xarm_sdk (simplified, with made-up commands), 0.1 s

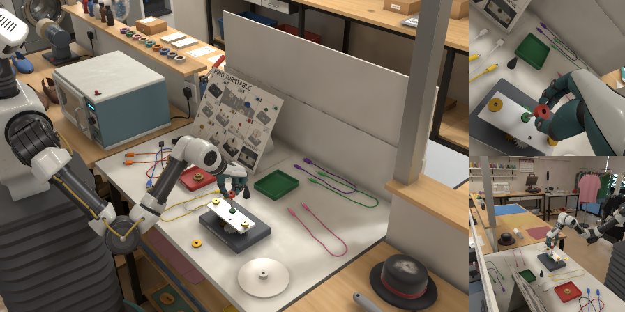R 503 -339 1010, 0 -1 -100, 98 18 0, 19, tips 15 28 124, 24 62 125, 6 62 126, -11 43 56, -22 42 51. Camera -84 -1423 1955, 41 73 -55, 86 -51 -5
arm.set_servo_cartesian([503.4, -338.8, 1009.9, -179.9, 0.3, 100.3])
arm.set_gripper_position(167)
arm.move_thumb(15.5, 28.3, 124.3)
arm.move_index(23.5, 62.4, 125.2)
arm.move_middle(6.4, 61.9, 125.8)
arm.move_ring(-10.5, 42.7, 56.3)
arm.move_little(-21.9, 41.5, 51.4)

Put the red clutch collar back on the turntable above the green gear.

arm.set_servo_cartesian([503.3, -338.6, 1004.0, -179.9, 0.3, 100.3])
arm.set_gripper_position(29)
arm.move_thumb(15.5, 36.5, 122.3)
arm.move_index(23.1, 59.8, 124.4)
arm.move_middle(6.2, 55.7, 123.6)
arm.move_ring(-10.8, 43.0, 56.2)
arm.move_little(-21.5, 41.5, 51.4)
